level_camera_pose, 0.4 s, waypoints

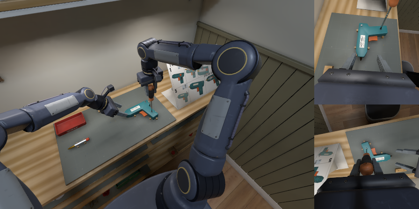R -31 477 495, 0 100 0, -87 0 -49, 33. L -190 582 459, 50 80 33, 56 0 -83, 64. Base. Camera 1488, 0 76 65, 100 0 0
R492619374500600500413500451033 L452645365550580533556500417064 B500500500

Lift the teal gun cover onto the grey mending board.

R492620374500600500490500401000
